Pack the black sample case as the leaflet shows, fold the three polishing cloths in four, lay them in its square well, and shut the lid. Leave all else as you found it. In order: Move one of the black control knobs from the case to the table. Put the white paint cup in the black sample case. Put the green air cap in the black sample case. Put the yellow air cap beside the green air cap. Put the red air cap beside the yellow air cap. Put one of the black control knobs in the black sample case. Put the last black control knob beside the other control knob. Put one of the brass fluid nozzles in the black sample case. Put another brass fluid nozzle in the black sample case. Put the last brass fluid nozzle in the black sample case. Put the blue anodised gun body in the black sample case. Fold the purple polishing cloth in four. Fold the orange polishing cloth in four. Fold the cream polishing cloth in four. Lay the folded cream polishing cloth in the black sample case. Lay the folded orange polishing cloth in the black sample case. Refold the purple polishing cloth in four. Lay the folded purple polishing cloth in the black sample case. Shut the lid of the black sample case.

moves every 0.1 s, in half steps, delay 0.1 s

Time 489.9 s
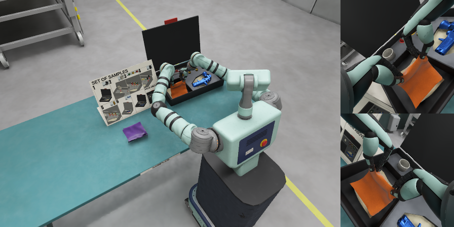C548 R520768566494595469432519571000t514535603i517547605m503546604e605745540 L502768557529595490528482406001t511467605i516456606m504451604e484734466

R491518518508502504500 L489518516506500504500
R490522520508502504500 L490522520508500504500
R490524520508500504500 L490524520508500504500
R490524520508500506500 L489522518506500504500
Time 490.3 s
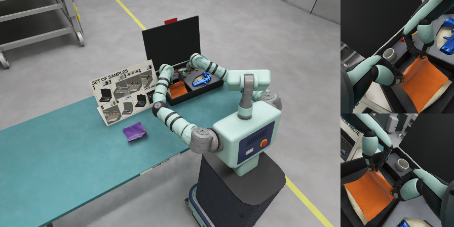C548 R518772570492596473433515572000t514535603i517547605m503546604e604747539 L500771560527596493528485405001t511467605i516456606m504451604e486736467

R491522518508502506500 L489520516508500506500
R492520515508502506500 L492520515511500507500
R494520513511500507500 L496522512511500507500
R496518508511500507500 L494518508510500505500
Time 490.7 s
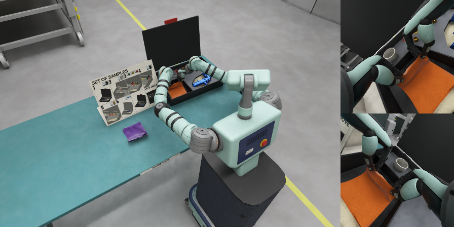C548 R515777575488597478433508573000t514535603i517547605m503546604e603749537 L498777565524597499528492404001t511467605i516456606m504451604e488739469

R497514505510500505500 L496514506510500505500
R499510504508500504500 L499510503508500504500
R499504503505500503500 L500506500505498503500
R500500500
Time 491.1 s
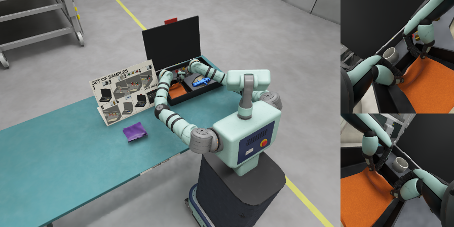C548 R514781577485598485432501573000t514535603i517547605m503546604e604752537 L496781567520598505528499404001t511467605i516456606m504451604e488742468

hold
L501496497
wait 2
R502496499i500489496 L499496498
R500496500t500510496i500492497m500498499 L498496501t503484493i501512495m500503499
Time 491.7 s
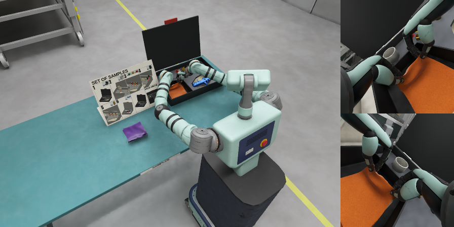C548 R514782578484598486432499573000t514535603i517547605m503546604e604752537 L496782568520598507529501404001t511467605i516456606m504451604e488742468

R498496501503500501500t499501499i500498499m500501500 L501496502503500501500t502496497i501502498m500501500
R499496503t499494501i500504500m500505501 L501496502t501502499i501497499m500501501
R501496502t499492501i500505500m500506501 L498498501t500506500i499492499m499497501
R499496503503500501500t499492501i500505501m500505501 L499496503t501506500i499492500
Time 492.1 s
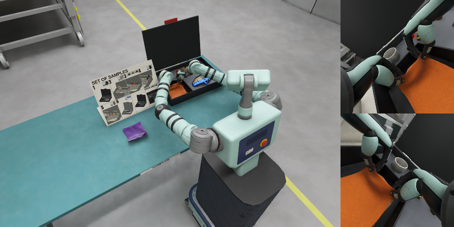C548 R514782579484598487432498573002t513533603i518547605m503547604e604752537 L496782569519598507529502404003t512468604i518454605m504451605e489742468

R497492505505500503500t499496501 L499492504505500503500i500495500
R498488507506500504500 L497486505508500504500t500502500m500498500
R498482507m500503501 L497480503
R499474503m500504501 L499476503m500497500
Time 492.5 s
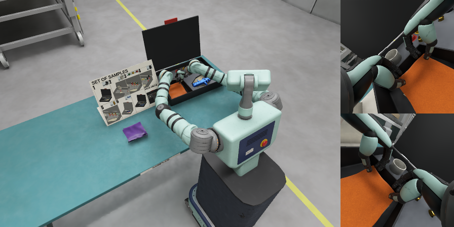C548 R513781580482598490432495573012t512526605i518552606m503550604e604752537 L495780570518598510529505404013t513474604i518447605m503449605e489742469

R501470497 L501470497m500499500
R506466492t500499500i500501500 L505464490t500501500i500499500m500499500
R511464482 L511464482
R515464474t500498500i500502500m500501500 L515466474t500502500i500498500m500498500
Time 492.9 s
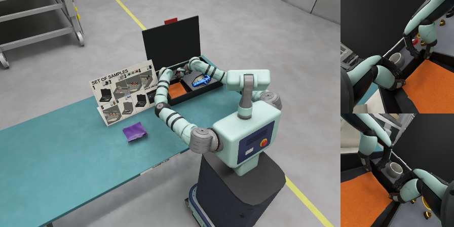C548 R513776581481598490432495573014t512526605i518552606m503553605e604749538 L495776570517598511529505404014t513474604i518447605m503447605e488739469

R518466471 L517468469
R519468468i500502500m500502500 L518468467t500502500i500498500m500498500
R520472466t501499500 L520470466
R522474463t501498500 L522472463500502500500t500502500
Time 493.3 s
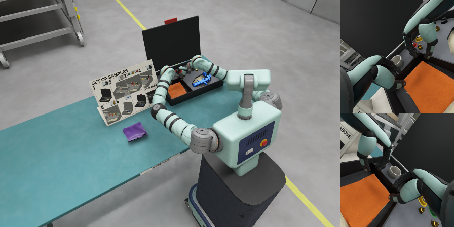C548 R516768575481598491432494573018t512524605i518555606m503555605e608750539 L498768564517598511529505405018t512476604i518445605m503445605e483738464

R523480456i500501500m500501500 L524480458i500499500
R527488453i500502500m500501500 L527488453497500499500m500499500e480494477
R530494450497500497500i500501500 L528494451e480494477
R531498448t500499500i500501500m500501500 L529496448497500499500t500501500i500499500m500499500
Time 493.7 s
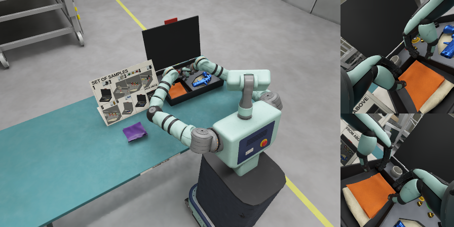C548 R521764566481598491432494573021t513522605i518556606m503556606e614751541 L503764555517598511529506404021t512478604i518444605m503444605e478736459

R530498446 L530498446495500497500
R531498448497498499500t500498500i500501500m500502500 L531498448t500501500i500498500m500499500
R530498446495498497500t500499500m500501500 L531498448i500499500
R530498446t500499500i500501500m500501500 L531498448497502499500t500502500i500499500m500498500
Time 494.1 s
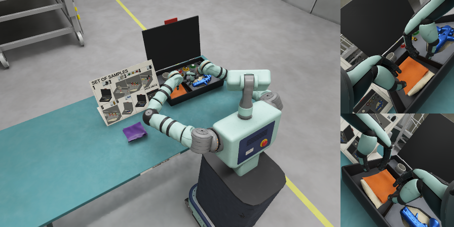C548 R528764554482598490432495573023t513521605i518557606m503557606e620754541 L510764544518598509529504404023t512478604i518443605m503443605e473736453

R529498446497500497500i500501500 L531498448495502497500
R529498448t500499500i500502500m500501500 L531498448i500499500
R527498453i500501500 L527498453
R523498463497500499500t500499500 L523498461497500499500
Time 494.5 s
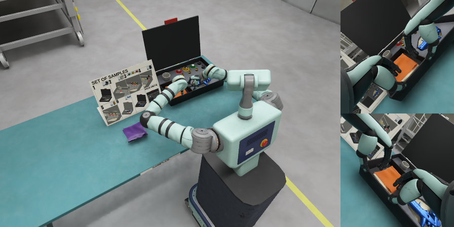C548 R535764543483598488432497574025t513521605i518558606m503558606e625754542 L517764533519598508529502404026t512480604i518442605m503441605e470735448

R516498472 L518498471
R510496480497500499500 L513496481497500499500
R507496489
hold
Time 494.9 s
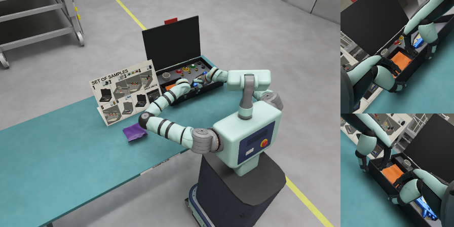C548 R538764537483598487433498574026t513520605i518559606m503559606e627754542 L521764526519598507529501404026t512480604i518441605m503441605e469734446

L501498497
hold
hold
B500505500
B499513500
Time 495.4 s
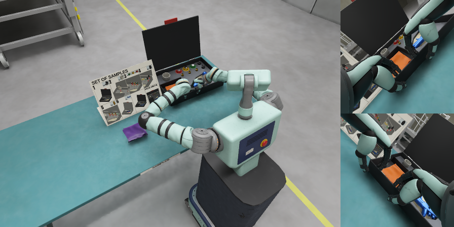C548 R539764536483598487432499574026t513520605i518559606m503559606e628753543 L521764526520598506529500404026t512480604i518441605m503441605e468734446

B499523499
B499532499
B498540499
B498547499
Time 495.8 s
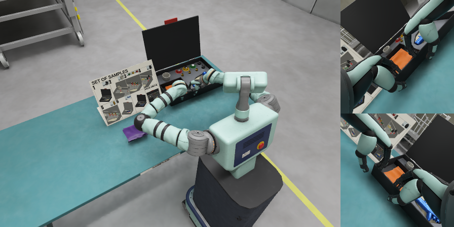C548 R534764533483598486433499574026t513520605i518559606m503559606e619753537 L516764522519598506529500404026t512480604i518441605m503441605e460734441

L501496497 B498553499
B497559499
B497563499
B497565499
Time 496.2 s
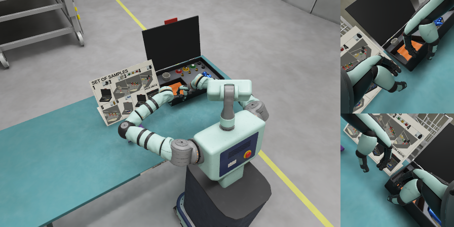C548 R513765518483598486433499574026t513520605i518559606m503559606e601753524 L495764508519598506529500404026t512480604i518441605m503441605e441733428

B497567499
B497567498
B497565498
B497562499
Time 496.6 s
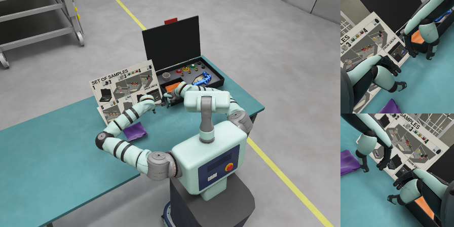C548 R488764502483598487433499574026t513520605i518559606m503559606e577753507 L470764491520598506528500404026t512480604i518441605m503441605e417733413

B497558499
B498553499
B498547499
B498539499
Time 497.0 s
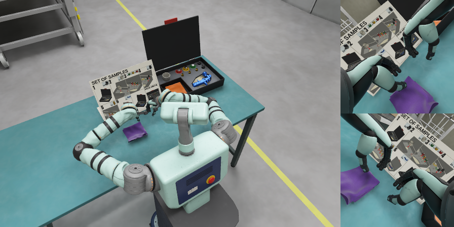C548 R466764487484598487433499575026t513520605i518559606m503559606e556753492 L448764477520598506528500404026t512480604i518441605m503441605e395734398

B498530499
B499521500
B500512500
hold
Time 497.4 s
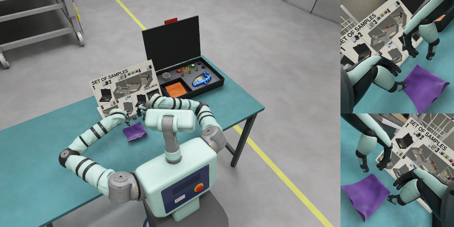C548 R455764479484598487434499575026t513520605i518559606m503559606e545754484 L437764469520598506528500404026t512480604i518441605m503441605e384733391

hold
hold
hold
hold
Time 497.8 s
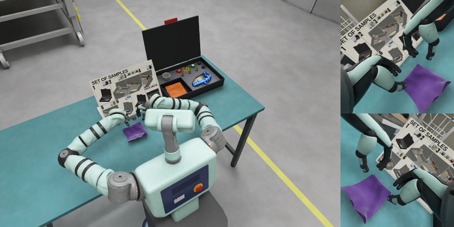C548 R455765479483598487434499575026t513520605i518559606m503559606e543753484 L437764469520598506527500404026t512480604i518441605m503441605e383734390

hold
hold
hold
R494512506 L494512508500502500500
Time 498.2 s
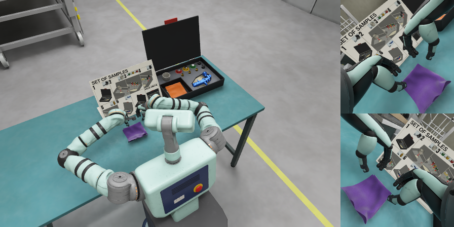C548 R454764479483598487434499575026t513520605i518559606m503559606e543753484 L436764469520598506528500404026t512480604i518441605m503441605e383734390

R485528513502502499500t500499500i500501500m500501500 L487528517501504502500t501501500i500499500m500499500
R482534516 L484534520
R482532516502502499500 L483534518501504502500
R484532516 L485534518503504501500
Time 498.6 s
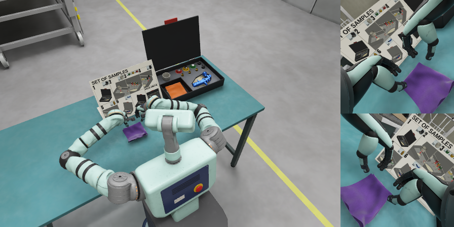C548 R452770482484598487434499575027t513519605i518560606m503559606e542757482 L434770472519598506526500403028t513481604i518441605m503440605e383738390

R486532515502502499500t500499500 L487534519503504501500
R486532515 L487532517501504502500
R487530513 L488530515501504502500
R492528507 L493528511
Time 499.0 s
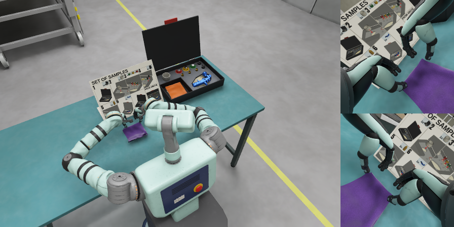C548 R448777485485598488435499576028t512519605i518560606m503560606e540761480 L431777476519598505523501403028t513481604i518440605m503440605e385743390

R497526503 L497526505
R500524500 L498524501
R501522497 L501522497
R501518497 L501520497
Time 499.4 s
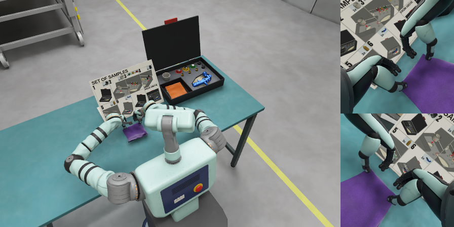C548 R447785487484598489435499576029t512519605i518560606m503560606e540764479 L429785479518598505521501402028t513481604i518440605m503440605e386747390

R502516499500502500500 L501516497
R502510499 L501510497
R499504498 L501506497
hold
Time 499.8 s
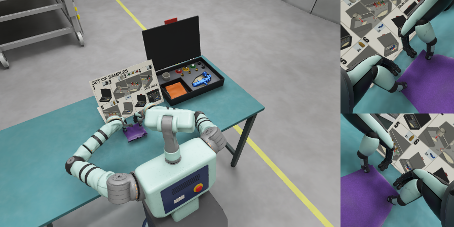C548 R447789487484598489436499577029t512519605i518560606m503560606e541767477 L429789479518598505521501402028t513481604i518440605m503440605e386750390

R501498497
L502496499
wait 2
R501498497 L501500497
R501500497 L502502499
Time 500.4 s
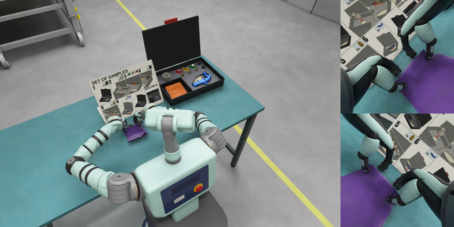C548 R446789487484598489436499577029t512519605i518560606m503560606e541767477 L429789479518598505521501402028t513481604i518440605m503440605e386750390

R501500497 L502504499
R501500497 L502504499
R499500498 L503506497t500501500
R500502500
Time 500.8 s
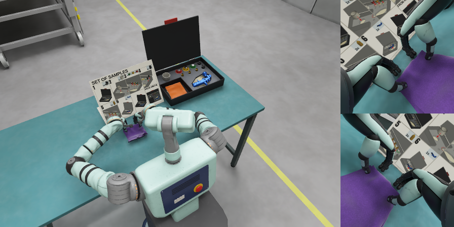C548 R446790487484598489436498577029t512519605i518560606m503560606e541767477 L429790479518598505521502402028t513481604i518440605m503440605e387750390

hold
R502502499 Lt500502501
Rm500501500
Lt500503501m501499500
Rt501500500
R500502500
Rt501499500
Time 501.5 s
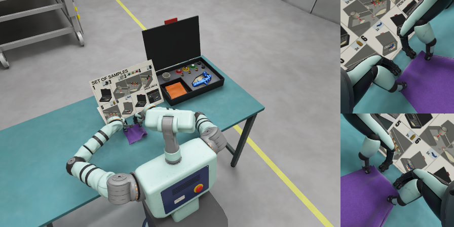C548 R446790487484598489436499577028t513519604i518560606m503560605e541767477 L429790479518598505521501402028t513480604i518440605m504439605e387751390

Rm500501500 Lt500504501m499500500
Rt500502500i500498500m500498500 L502504499t500500501i500502500m499502500
R501502497t500505499i500496499 L501504497t500498500i500501500m500501500
R503502497t501510498i499493498m500497499 L501504496t501492498i499505499m500503499
R503502497t501516496i499490497m500495498 L503504495t500498500i500503500m500504500
R503502497t501512497m500496499 L503504495t500496500i500502500m500501500
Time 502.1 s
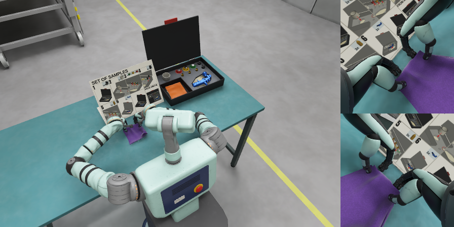C548 R446790487484598489436499577022t513523604i518556605m503558605e541767477 L429790478518598505521501402024t513478604i518442605m503441605e386751390

R503500497t501511497i500493498m500495499 Lt500502501i500499501m500500501
R504500494 L501502496t500498501i500503501m500504501
Rt500506498i500495499m500496500 L503504495i500504500
R503502497t500507498i500494499m500497500 L502504493t500497501i500506500m500506500
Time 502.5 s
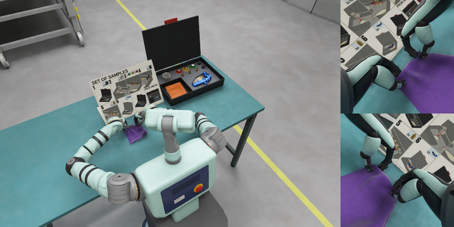C548 R447791486484598489436498577003t514535601i517549603m504552603e541768477 L429790478518598506521502402017t513474604i518445606m503444606e386751389

R503502495i500493499m500497500 L502506493t500498499i500504499m500502499
R503502495t501508497i500493498m500497500 L503506495t500491497i500508498m500504498
R503502497t501509497i499492497m500497500 L503506495t501484494i499512495m500506497
R503502497i499492497m500497500 L503504495t501483494i499513496m500507498
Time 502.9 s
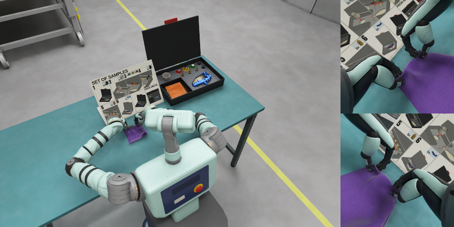C548 R447791486484598489436498577001t514535601i518548604m504550603e542768477 L429790477518598506521502402010t514471604i518450605m503448605e386751389

R504502494 L503504495
Rt501510496i500491497m500497500 L502504493
Lt501488495
Ri500490497 L501506497i499510496m500503499
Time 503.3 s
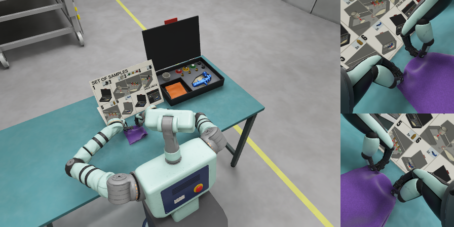C548 R448791485484598489436498577000t514535602i517548604m503549603e542768477 L430791476518598506521502402000t513465602i517453605m503453603e386751388

Rm500497499 L501506497
Rm500496499
Rt501511496i499490496 Li500511496
Lt502488495
hold
Lt502487495
R501502497 L501504497
R501496497 L501498497
R501488497 L501490497m501503499
R503478495t501512495i500489496 L503480495500500500500i500512495
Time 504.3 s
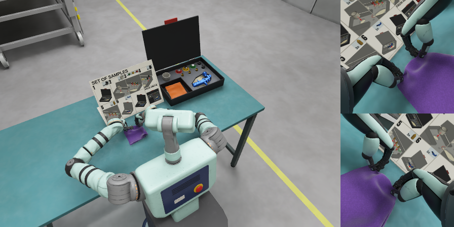C548 R448791485484598489436498577000t514535602i517548604m503548604e542768477 L430791476518598506521502402000t513464602i517453605m503454603e386751388

R504472492t500506498i500493498m500498500 L505474490t501490496i500510496m500502500
R507468489t500502500i500496499m500499501 L506468487t500495499i499506498m500500501
R508464487500498500500m500499500 L508466487500498500500t500497500i499504499
R508462487t500504499i499495499 L510464486t500497499i499505498
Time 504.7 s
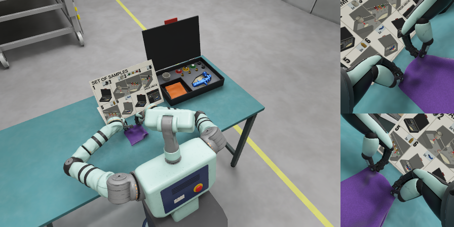C548 R449785484484598489436498577001t514534603i518547605m503548605e542766478 L430786475518598506521502402000t513464603i518454605m504455604e385748388

R510462486500498500500m500498499 L510464484t501496499i499506498
R510462484 L511462482m500501500
R510460484500498500500t500505498i500495498 L511458482500498500500
R510456484 L510454484
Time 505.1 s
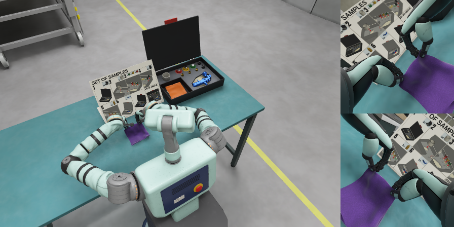C548 R450777481484598489435498576001t514534603i517547605m503547604e542762480 L432778472518598506522502403000t513464603i518454605m504455604e383744388

R510450484500498500500 L511450484500498500500i500507498
R510448484 L511448484
R510446484500498500500 L510448484498498501500t501495498
R510446484 L510448484m500501499
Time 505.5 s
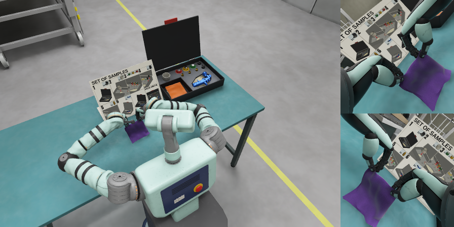C548 R452767478484598489434498575001t514533603i518546605m503547604e541755483 L435767468518598507524503403000t513464603i518454606m504455605e382737388

R508448487500498500500 L510448484500498500500
R506450492 L507450489
R504454494499498498500e489472506 L504452492m500501500
R503456495 L504456494
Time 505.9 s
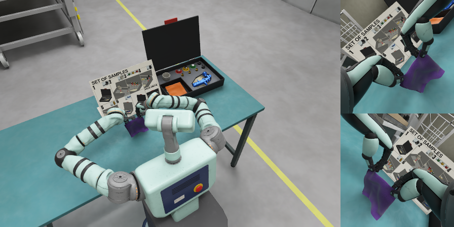C548 R454756475484598489433497574001t514533603i518546605m503547604e540746486 L436757465518598507526502403000t513465603i518455606m504455604e382729389

R501456496500498500500 L503458497500498500500
R501456497 L503456497
R503458497 L503458495
R503462497 L503462495
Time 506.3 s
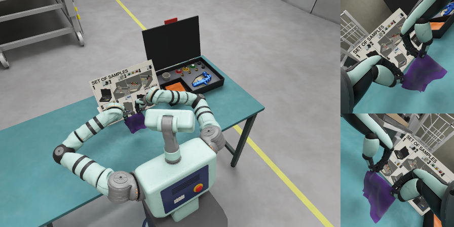C548 R454747475485598489432498573001t514533603i518546605m503547604e538739487 L437747465518598507526502404000t513465603i518455606m504455604e382722389

R501468497500498500500 L501468497500498500500
R501476497 L501476497
R501484497 L501484497
R501490497 L501490497
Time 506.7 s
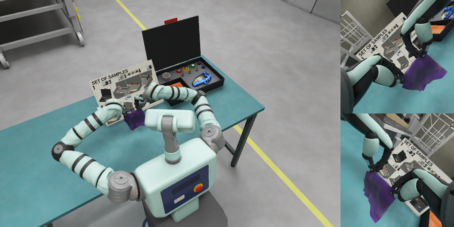C548 R454741475485598488431498573001t513533603i518546605m503547604e538733488 L437741464517598507527502404000t513465603i518455606m504456604e382717389

hold
hold
hold
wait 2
L502498499499500498500
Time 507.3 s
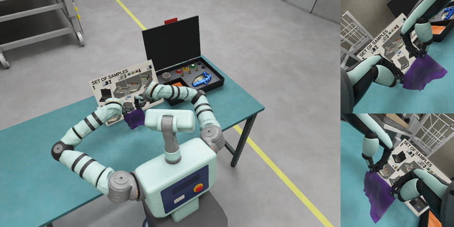C548 R454739475485598488431498573001t513533603i518546605m503547604e538733488 L437740464517598507527502404000t513465603i518455606m504456604e383717389

L502502499503500495500
L501506497506500492500
L501510497507500489500
R501496497 L503510497507500489500
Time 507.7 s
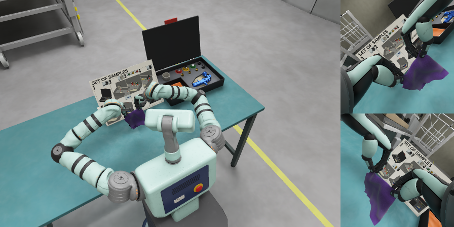C548 R454739475485598488431498573001t513533603i518546605m503547604e538733488 L437741465522597510528503404000t513465603i518455605m504456604e382719388

L502510499505500490500
L502510499505500490500
L504510499507500489500
L504510499507500489500
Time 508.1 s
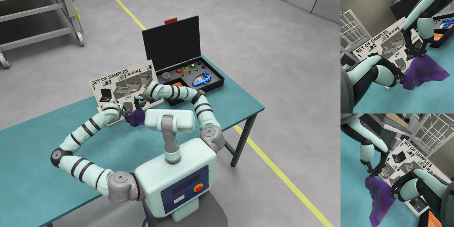C548 R454739475485598488431498573001t513533603i518546605m503547604e538732488 L437744465530594514528505404000t513465603i518455605m504456604e380724386

L501510497507500489500
L501510497507500489500
L504508499505500490500
L504508499504500492500
